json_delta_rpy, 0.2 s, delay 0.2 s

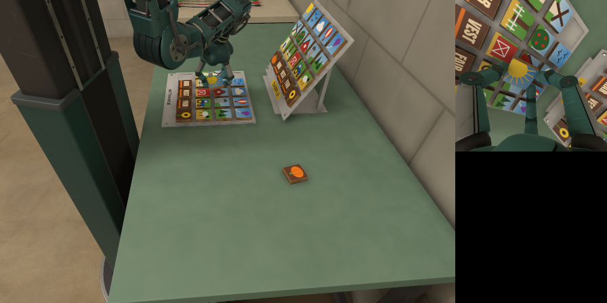R 149 316 896, 8 28 -96, 92 35 18, 41, tips 0 -52 154, 15 9 151, -16 9 152. Base. Camera 338 -499 1378, -14 71 -69, 98 21 1

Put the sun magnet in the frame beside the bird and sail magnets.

{"arm": {"position": {"x": 3.5, "y": 20.8, "z": -3.2}, "rotation": {"roll": -5.1, "pitch": 2.4, "yaw": -15.2}, "grip": 0.18}}
